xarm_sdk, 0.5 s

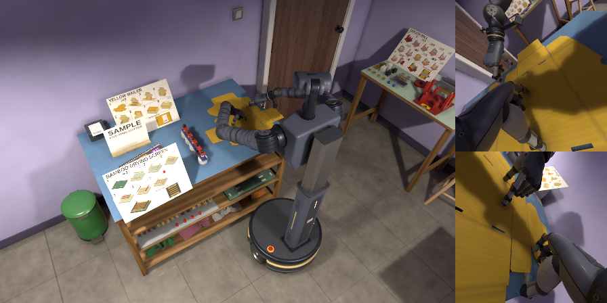R 693 -170 834, 39 2 -92, 45 87 21, 32, tips 16 15 108, 16 79 109, 6 44 74, -10 40 66, -21 39 60. L 610 28 832, 1 -1 -100, -10 100 -1, 75, tips 11 15 121, 16 -106 123, 6 -43 74, -10 -40 66, -22 -39 59. Base. Camera -803 984 2397, 58 -35 -74, -52 -85 0
right.set_servo_cartesian([692.9, -169.9, 834.1, 167.2, 19.4, 148.5])
right.set_gripper_position(283)
right.move_thumb(15.9, 14.5, 108.5)
right.move_index(15.7, 79.3, 108.9)
right.move_middle(6.2, 43.7, 74.5)
right.move_ring(-9.7, 40.1, 66.3)
right.move_little(-21.3, 39.0, 59.7)
left.set_servo_cartesian([609.7, 27.7, 831.5, -179.2, 0.7, -174.5])
left.set_gripper_position(665)
left.move_thumb(10.5, 15.4, 121.3)
left.move_index(16.2, -106.2, 123.4)
left.move_middle(6.3, -43.1, 74.4)
left.move_ring(-9.9, -39.7, 66.5)
left.move_little(-21.5, -38.7, 59.5)
base.move(0.0, 0.0, 0.0)

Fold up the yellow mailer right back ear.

right.set_servo_cartesian([695.7, -155.3, 821.3, 167.3, 19.3, 148.5])
right.move_thumb(15.7, 14.3, 109.0)
right.move_index(15.7, 79.3, 109.2)
right.move_middle(6.2, 43.3, 74.5)
right.move_ring(-9.8, 40.2, 66.0)
right.move_little(-21.0, 39.3, 59.9)
left.set_servo_cartesian([608.2, 30.1, 815.1, -180.3, 0.0, -173.6])
left.set_gripper_position(503)
left.move_thumb(26.0, 8.0, 123.0)
left.move_index(14.7, -91.3, 126.8)
left.move_middle(6.3, -43.1, 74.3)
left.move_ring(-10.3, -39.9, 66.7)
left.move_little(-21.3, -38.6, 59.4)
base.move(-0.1, 0.0, 0.0)
